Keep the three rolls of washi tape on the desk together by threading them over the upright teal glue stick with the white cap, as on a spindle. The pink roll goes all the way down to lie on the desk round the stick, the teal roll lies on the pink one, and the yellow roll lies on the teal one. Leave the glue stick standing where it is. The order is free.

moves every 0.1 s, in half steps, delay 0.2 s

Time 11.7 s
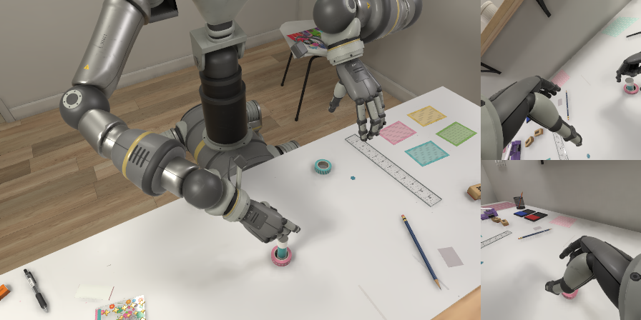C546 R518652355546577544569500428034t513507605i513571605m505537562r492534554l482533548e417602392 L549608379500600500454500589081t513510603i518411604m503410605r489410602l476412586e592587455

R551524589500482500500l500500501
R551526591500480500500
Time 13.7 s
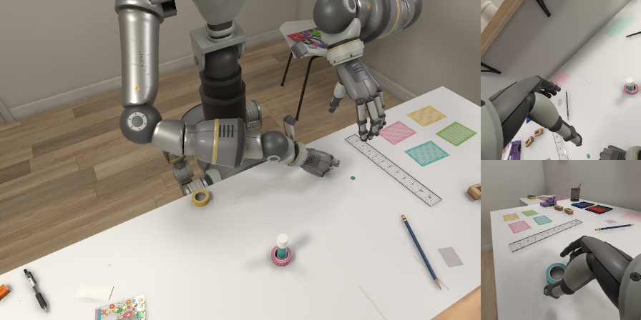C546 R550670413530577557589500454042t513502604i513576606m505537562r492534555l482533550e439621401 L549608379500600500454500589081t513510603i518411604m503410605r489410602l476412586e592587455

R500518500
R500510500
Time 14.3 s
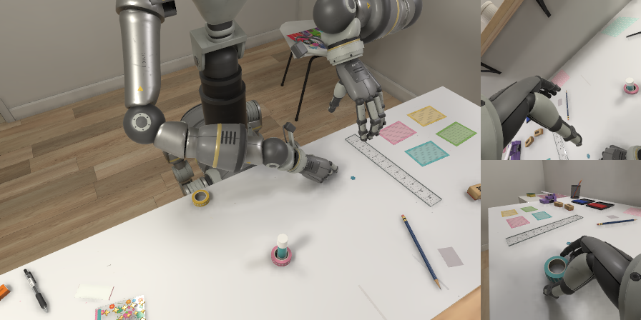C546 R550676413530576557589500454042t513502604i513576606m505537562r492534555l482533550e441622402 L549608379500600500454500589081t513510603i518411604m503410605r489410602l476412586e592587455

Rt499511500i499491500
Rt499512500i500489500
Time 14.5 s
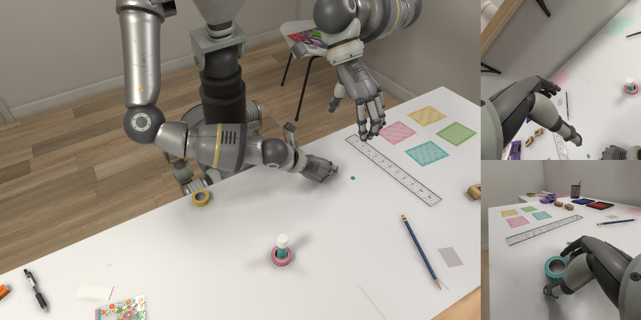C546 R550676413530576557589500454041t513503604i513576606m505537562r492534555l482533550e441622402 L549608379500600500454500589081t513510603i518411604m503410605r489410602l476412586e592587455

Rt499510500i500490500
Rt499501500i500498500
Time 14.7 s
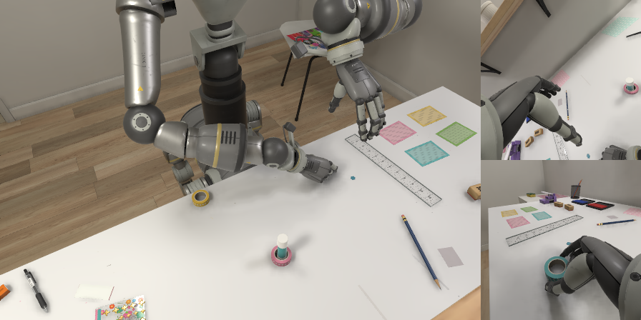C546 R550676413530576557589500454032t513509604i512571606m505537562r492534555l482533550e441622402 L549608379500600500454500589081t513510603i518411604m503410605r489410602l476412586e592587455

Rt500505499i501494499m500500499r500500499l500500499
Rt500510498i501490498m500500497r500500497l500500498
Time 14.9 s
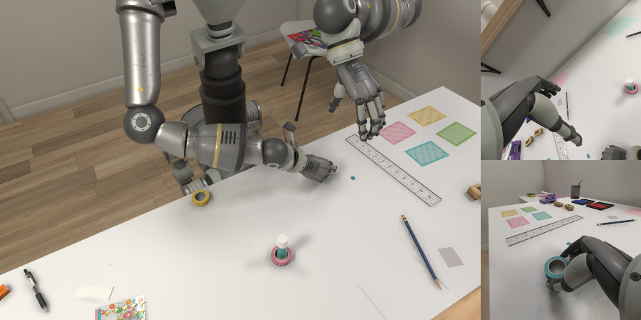C546 R550676413530576557589500454027t513513605i513567606m505537562r492534555l482533550e441622402 L549608379500600500454500589081t513510603i518411604m503410605r489410602l476412586e592587455

R498494496l501500498
R495480490t500513498i501488498m500500497l501500498
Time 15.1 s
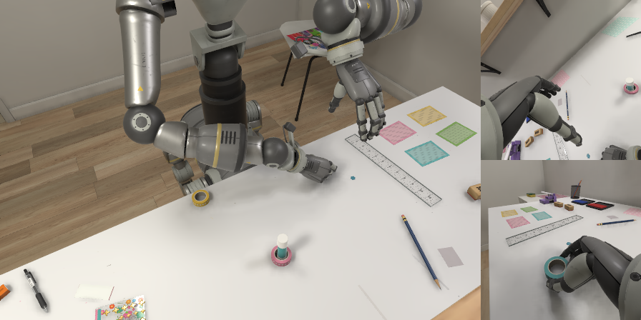C546 R550676413530576557589500454027t514512604i513567605m505537562r492534555l482533549e441622402 L549608379500600500454500589081t513510603i518411604m503410605r489410602l476412586e592587455

R488466475m500500497r500500498l501501498
R477462451500502500500i501487499r500500498l500500498
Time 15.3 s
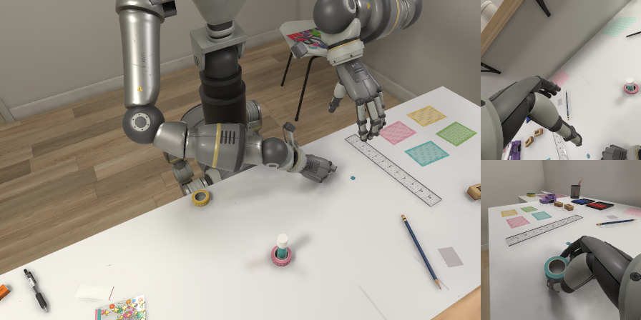C546 R549675412530577557589500454026t513513604i513566605m505537559r492534553l482533548e440622402 L549609379500600500454500589081t513510603i518411604m503410605r489410602l476412586e592587455

R466464432500506500500m500500497r500500498l500500498
R459468422502510500500e461466476
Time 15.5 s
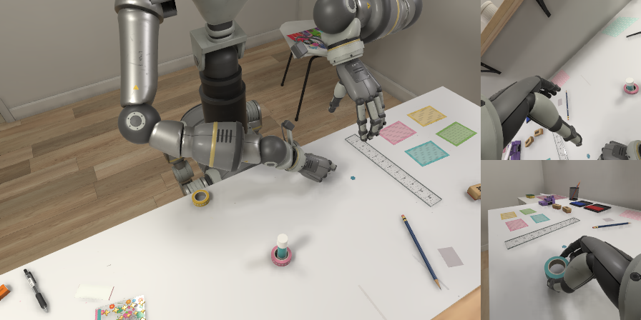C546 R548672410530577557589500454025t513514604i513566605m505537558r492534552l483533547e439620400 L549608379500600500454500589081t513510603i518411604m503410605r489410602l476412586e592587455

R455470418502514500500m500500498r500500498l500500498e459466480
R455470416500518500500t501511499i501490498m500500498r500500498e459470486
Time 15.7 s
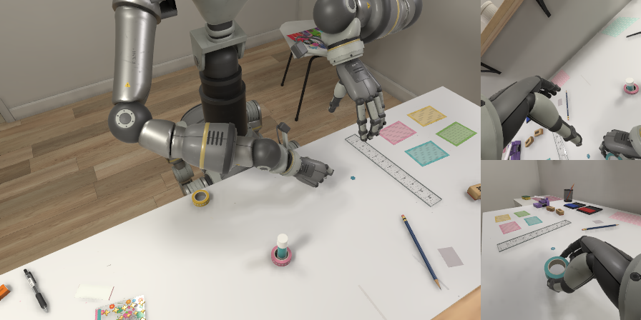C546 R544667401531577556587500451025t513513604i513566606m505537556r492534551l482533545e435617398 L549608379500600500454500589081t513510603i518411604m503410605r489410602l476412586e592587455

R455472418500518500500t501507500i500494499r500501498l500501499e461474490
R457472418500520500500t501506500i500495499
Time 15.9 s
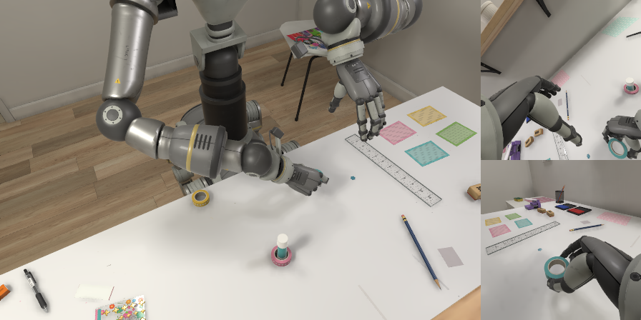C546 R539664391535576554584500446025t513513604i513566606m505537555r492534550l482533544e430613395 L549608379500600500454500589081t513510603i518411604m503410605r489410602l476412586e592587455

R457472416500520500500t501507499i500493499m500500501
R455472416500520500500t501508499i501492499r499501500
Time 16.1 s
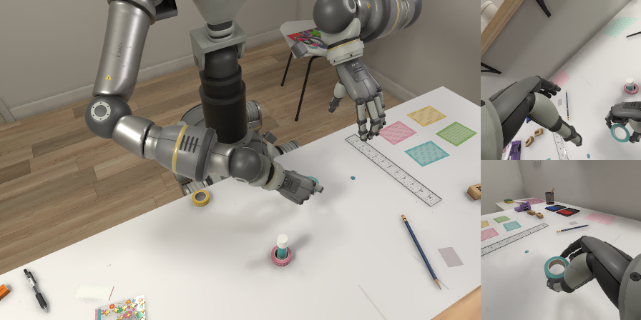C546 R535661384538576553581500442026t513513604i513566605m505537554r492534549l482534544e426610394 L549608379500600500454500589081t513510603i518411604m503410605r489410602l476412586e592587455

R455474416500518502500t501510499i501490499m500501500
R455476416500516502500t501511499i501489499m500501499r499501499
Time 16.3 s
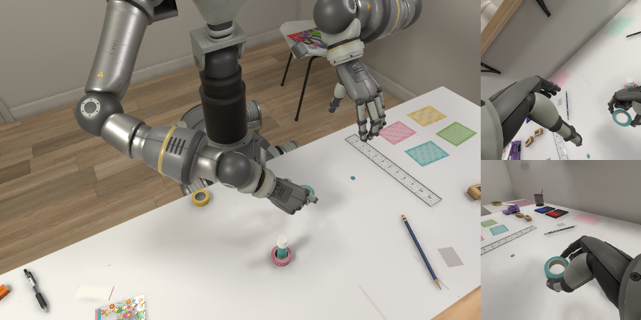C546 R529657373543576549575500434026t513513604i512567605m505537554r492535548l482534544e422607394 L549609379500600500454500589081t513510603i518411604m503410605r489410602l476412586e592587455

R457482418500512500500t501512498i501488498m500501498r500501499l500501499
R462490426500508500500t501513498i501487498
